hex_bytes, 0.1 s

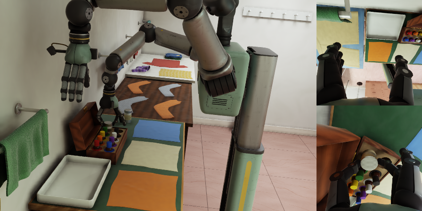R -200 644 1526, 0 100 -1, 90 0 45, 36, tips 0 -28 145, 23 78 146, 0 26 146, -23 78 145. L -223 310 989, 0 100 0, 9 0 100, 126, tips 0 76 145, 23 -74 147, 0 -74 147, -23 -74 147. Base. Camera 733, 3 33 94, 100 -8 0

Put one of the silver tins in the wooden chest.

801800826800800800D52800800800800800800800800800800800800800800800800800800000800800800800800800800800800800800800800800800
